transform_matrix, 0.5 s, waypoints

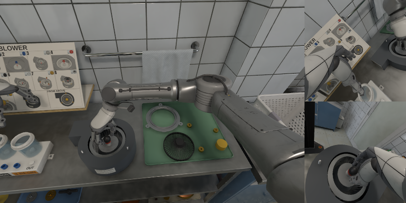R 509 163 105, 1 0 -100, -65 76 0, 35, tips 14 25 134, 25 76 135, 7 76 135, -11 43 71. L 532 440 278, 1 0 -100, -94 34 0, 104, tips 9 10 133, 25 -112 135, 6 -113 135, -11 -113 131. Base. Camera 138 -5 663, 72 -7 -69, -9 -100 0
right matrix: -0.760 -0.650 0.006 0.509 -0.650 0.760 0.000 0.163 -0.005 -0.004 -1.000 0.105; gripper: 0.035; thumb: 0.014 0.025 0.134; index: 0.025 0.076 0.135; middle: 0.007 0.076 0.135; ring: -0.011 0.043 0.071
left matrix: -0.342 -0.940 0.005 0.532 -0.940 0.342 0.001 0.440 -0.003 -0.005 -1.000 0.278; gripper: 0.104; thumb: 0.009 0.010 0.133; index: 0.025 -0.112 0.135; middle: 0.006 -0.113 0.135; ring: -0.011 -0.113 0.131
base: 0.000 0.000 0.000

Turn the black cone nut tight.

right matrix: -0.162 -0.987 -0.004 0.507 -0.987 0.162 0.002 0.166 -0.001 0.005 -1.000 0.104; gripper: 0.022; thumb: 0.015 0.030 0.134; index: 0.025 0.069 0.135; middle: 0.007 0.068 0.135; ring: -0.011 0.044 0.071
left matrix: -0.342 -0.940 0.005 0.532 -0.940 0.342 0.000 0.441 -0.002 -0.005 -1.000 0.278
